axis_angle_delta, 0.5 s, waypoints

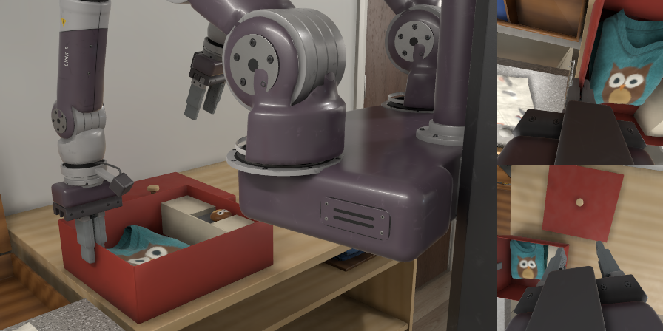R 537 -157 244, 38 6 -92, 19 -98 1, 59. L 436 205 75, -1 0 -100, -14 -99 0, 7. Base. Camera -289 669 456, 62 -73 -28, -77 -64 -2

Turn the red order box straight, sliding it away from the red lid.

right position: 0.0 0.0 0.0
left position: 0.0 0.0 -0.2; rotation: -0.60 0.57 0.56 0.1; gripper: 3.0
base: 0.0 0.0 0.0
